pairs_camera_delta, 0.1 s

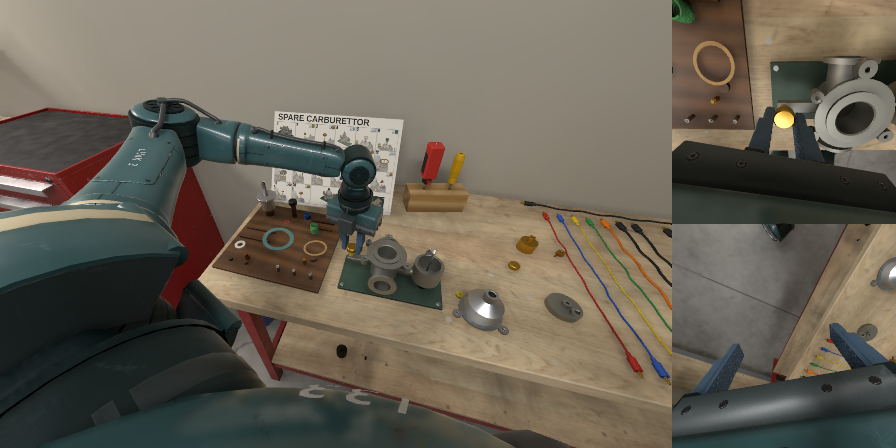R 455 186 142, 0 75 66, -38 -61 70, 110. L 38 52 588, 0 75 66, 89 31 -35, 25. Base. Head 38 42. Camera 1334, 0 -75 -66

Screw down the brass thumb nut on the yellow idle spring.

R: position x=+0 y=+0 z=+0 | L: position x=+0 y=-1 z=+1 rotation rx=+0.0 ry=+20.2 rz=+17.9 grip=-25 | base forward=+0 left=+0 turn_left=+0.0
